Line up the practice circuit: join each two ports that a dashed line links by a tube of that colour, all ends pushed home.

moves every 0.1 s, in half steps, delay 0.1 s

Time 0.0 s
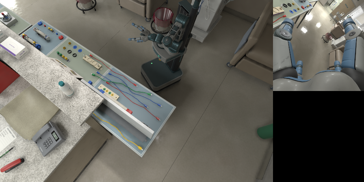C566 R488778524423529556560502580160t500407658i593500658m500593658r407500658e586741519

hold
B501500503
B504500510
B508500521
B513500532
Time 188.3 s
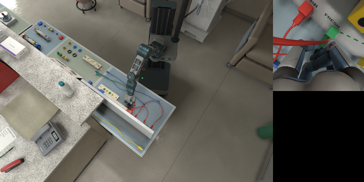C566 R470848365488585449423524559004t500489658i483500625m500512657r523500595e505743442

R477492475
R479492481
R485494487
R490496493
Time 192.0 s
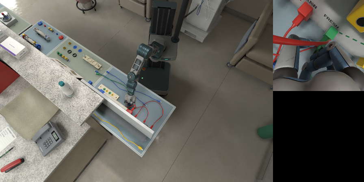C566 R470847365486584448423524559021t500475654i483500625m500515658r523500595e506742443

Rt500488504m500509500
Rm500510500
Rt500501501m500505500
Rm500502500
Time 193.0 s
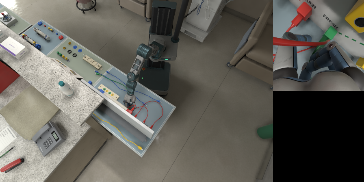C566 R469847365486584448423524559046t500461658i483500625m500527658r523500595e505742443

R511506509
R503502503
hold
hold
Rt500515503m500491501
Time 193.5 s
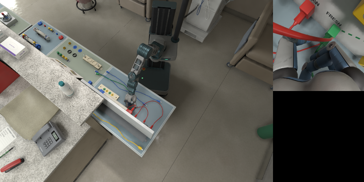C566 R471848366486584448423524559046t500461658i483500625m500526658r523500595e506742443

Rt500512504
Rt500514503m500491501
Rt500521497m500489499
Rt500519495m500489497
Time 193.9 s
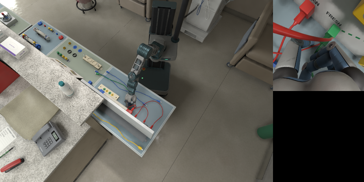C566 R471848366486584448423524559026t500473661i483500625m500519659r523500595e506742443

hold
hold
hold
Rm500494498
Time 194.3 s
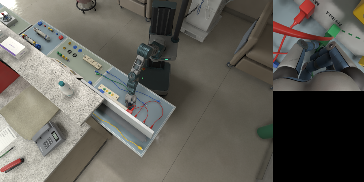C566 R471848366486584448423524559004t500489658i483500625m500512658r523500595e506742443

Rm500490496
Rm500486494
Rm500484492
Rm500482490
R496498496t500507497m500482489
R490498490t500511495
R486496485t500514493m500482489
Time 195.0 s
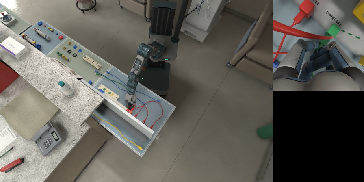C566 R471848366486584448423524559003t500488658i483500625m500510658r523500595e506742443

R484492483t500517491
R482490481t500520489
R479488481t500522488
R477488478t500524486
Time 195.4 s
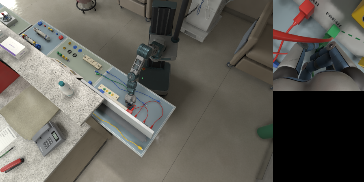C566 R471848366488585449423524559002t500489658i483500625m500511658r523500595e505743442

R475488477t500525484
R471490475496502504500
R470490474
R467488474
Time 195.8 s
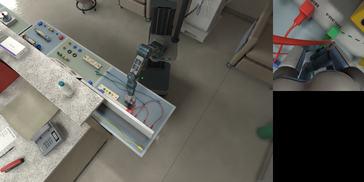C566 R471848365488586450422524558002t500491658i483500625m500512658r523500595e505743442

R465488472
R463488469t500502498m500492497
R461486468t500503497m500487495
R460486466t500504496m500486494
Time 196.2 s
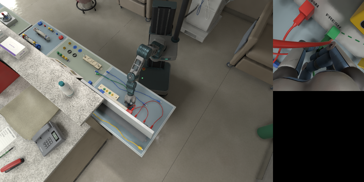C566 R471848365489586450422524558002t500491658i483500625m500512658r523500595e505743442

Rt500508495m500486494
R471486469t500512493m500485493
R481488480t500516493
R488490487
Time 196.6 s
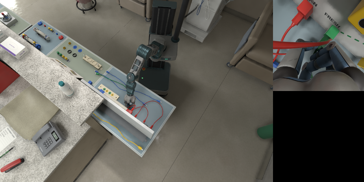C566 R470848365489586451423524559002t500488657i483500625m500509657r523500595e504744442

R493492496
R494494497t500507498m500496497
Rt500509496m500493495
R495494494t500512494m500491494
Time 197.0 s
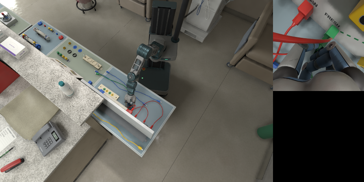C566 R470848365487585449423524559003t500489659i483500625m500511658r523500595e505742442

Rt500514491m500487492
Rt500515490m500483490
Rt500500495m500501498
R492494497t500488498m500509500
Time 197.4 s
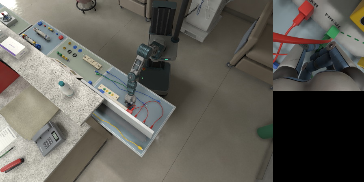C566 R470848365487585448423524559002t500491658i483500625m500512657r523500595e506742442

Rt500488498m500509500
Rt500488497m500509500
Rt500480502m500509499
Rt500481503m500508501
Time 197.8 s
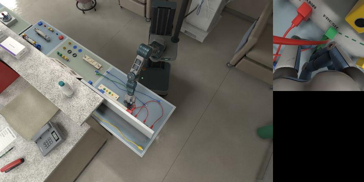C566 R469847365486584448423524559022t500479654i483500625m500520657r523500595e505742443

Rt500486504m500505501
Rm500502501
hold
Rm500499500
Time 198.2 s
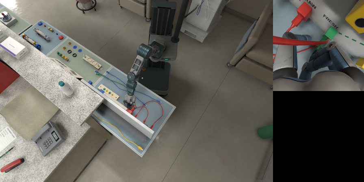C566 R470847365486584448423524559047t500460658i483500625m500527657r523500595e505742443

Rt500501500
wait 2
R503504503
R505506506
R504506504
R501502501
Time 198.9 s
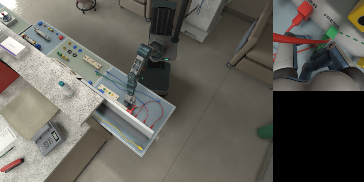C566 R470848365486584448423524559045t500461658i483500625m500526657r523500595e506742443

hold
hold
Rt500513500m500491501
Rt500512504
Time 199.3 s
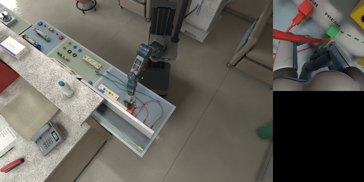C566 R470848365486584448423524559045t500462658i483500625m500526657r523500595e506742442

Rt500513503m500491501
Rt500517500m500490499
Rt500519496m500489498
hold
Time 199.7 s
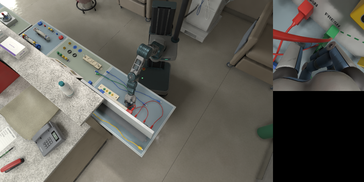C566 R470848365486584448423524559014t500481660i483500625m500515658r523500595e506742442

Rm500490497
Rt500508497m500487495
Rt500512494m500484492
Rt500516491m500482490
Rt500519488
Rt500522486
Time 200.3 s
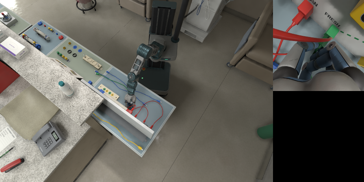C566 R470848365486584448423524559003t500488659i483500625m500510658r523500595e506742442

Rt500525483
R499498499
R495498494
R492496491
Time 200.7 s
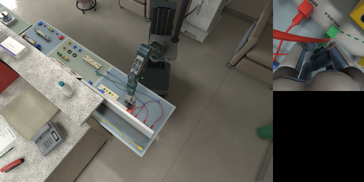C566 R470848365486584448423524559002t500489658i483500625m500510658r523500595e506742442

R489494488
R486494485t500506497m500495497
R485492484t500508496m500492496
R482490481t500511495m500489494
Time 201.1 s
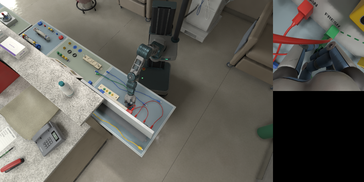C566 R470848365487585449423524559003t500489658i483500625m500511658r523500595e505743442

R481492480t500513493m500486493
R478490477t500516491m500483491
R477490475t500518490
R474490472
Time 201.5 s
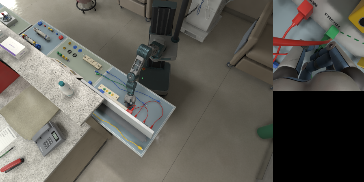C566 R470848365488586450423524559002t500490658i483500625m500511657r523500595e505743442

R473490471
R470488468
R468488467t500503498m500495498
R467488465t500505497m500491497
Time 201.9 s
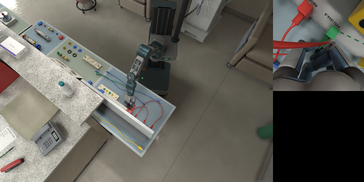C566 R470848365488586451423523559002t500490658i483500625m500511657r523500595e505744442

Rt500507496m500488496
R473488471t500510494m500487496
R481490480t500513493m500487495
R489494488t500517491m500485494
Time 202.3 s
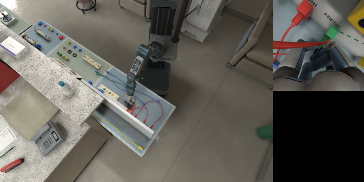C566 R470848365488586451423523560003t500488658i483500625m500510658r523500595e505744441

R495496494
R497496497
Rt500506497m500497497
Rt500510495m500498497
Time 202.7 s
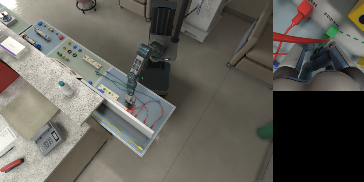C566 R470848365487585449423524559003t500488659i483500625m500510659r523500595e505742442

R497496494t500513493m500499497
Rt500516491m500495496
Rt500502495m500509500
R493498498t500488498m500509500
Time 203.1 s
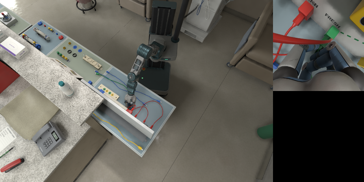C566 R470848365487585448423524559003t500491657i483500625m500513657r523500595e506742442

Rt500488498m500509500
R494498500t500488497m500509499
Rt500481501m500510500
Rt500477503m500505501
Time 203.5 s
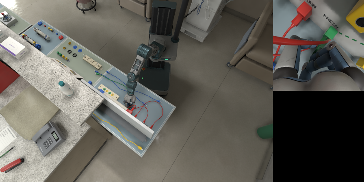C566 R469848365486584448423524559026t500479653i483500625m500524657r523500595e505742442

Rt500478504m500501501
Rt500488502
hold
hold
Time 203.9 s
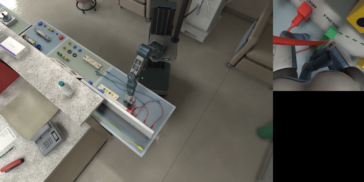C566 R470848365486584448423524559052t500455657i483500625m500526658r523500595e506742442

R500492500
R500484500
R494480500500494500500
R486480502499488501500
R479484504497482503500
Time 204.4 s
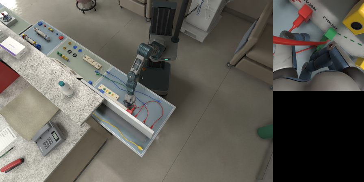C566 R470845365487584448422524558052t500455657i483500625m500526658r523500595e506741443

R474488505497480503500
R476490504499480501500
R479492504497484500500
R490496501497490500500
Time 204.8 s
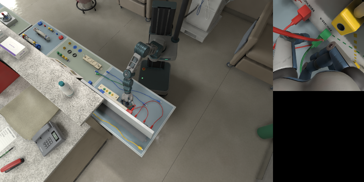C566 R465842365492583445414523547052t500455657i483500625m500526658r523500595e500741446

hold
R500500500
hold
hold
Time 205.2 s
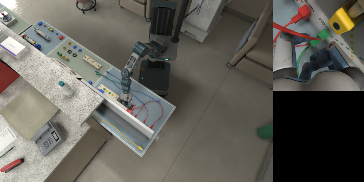C566 R464842365495583444412523542052t500455657i483500625m500526658r523500595e498742447

hold
Rm500491501
Rm500482492
Rm500481491
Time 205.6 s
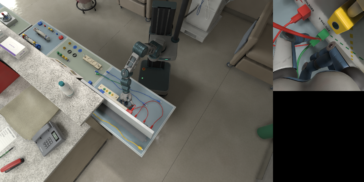C566 R463842366495583444413523542049t500455657i483500625m500523658r523500595e498742447

Rm500481490
Rm500484491
Rm500486492
Rm500489493
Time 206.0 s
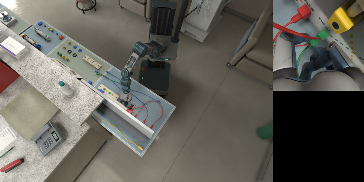C566 R463842366495583444413523542026t500455657i483500625m500500647r523500595e498742447

hold
hold
R500508497
R497516494
R496522493
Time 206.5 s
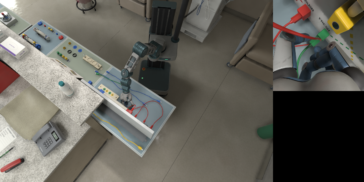C566 R463842365495583444413523542022t500455657i483500625m500496644r523500595e497742447

R495524494
R497524497
R499520499
R501514499
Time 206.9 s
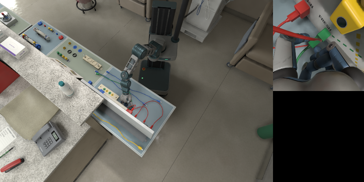C566 R463847364495583444413523542022t500455657i483500625m500496644r523500595e496746445

R503508497
hold
hold
hold
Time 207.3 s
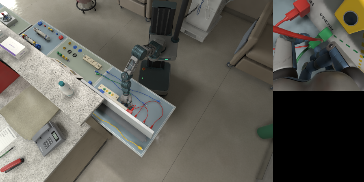C566 R463849364495583444413523542022t500455657i483500625m500496644r523500595e495747444

Rt500517502
Rt500511505
Rt500512505
Rt500512503m500493495
Rt500512502m500489492
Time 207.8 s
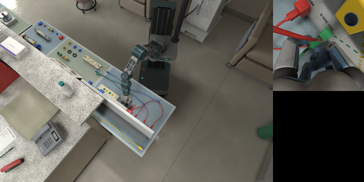C566 R463849364495583444412523542013t500464662i483500625m500496645r523500595e495747444

Rt500517499m500487489
Rt500518497m500486488
R497502500m500485486
hold
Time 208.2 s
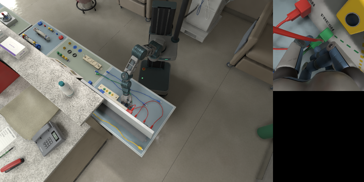C566 R463849364495583444412524542010t500467666i483500625m500496645r523500595e496747444

hold
R499502501
hold
R500502503
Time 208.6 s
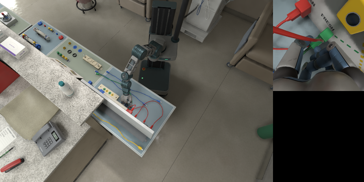C566 R464849364495582444412524542010t500467667i483500625m500496645r523500595e496747444

R501500504
R501500507
R503500506
R503502506
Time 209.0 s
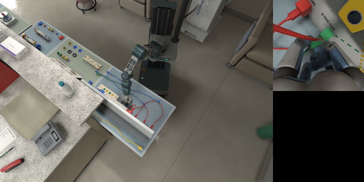C566 R464849364495582444412523542009t500467667i483500625m500496645r523500595e496746444

hold
hold
hold
R504500507
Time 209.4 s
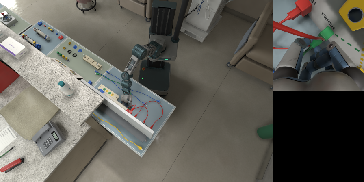C566 R464849365495582444413523542009t500468667i483500625m500496645r523500595e496746444

R508500512
R511500514
R515500516
R512498513
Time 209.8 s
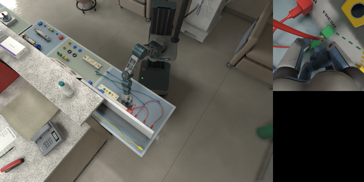C566 R465849367495583444413523543009t500468667i483500625m500496644r523500595e496745445

R512500513
R511500512
R508500509
hold
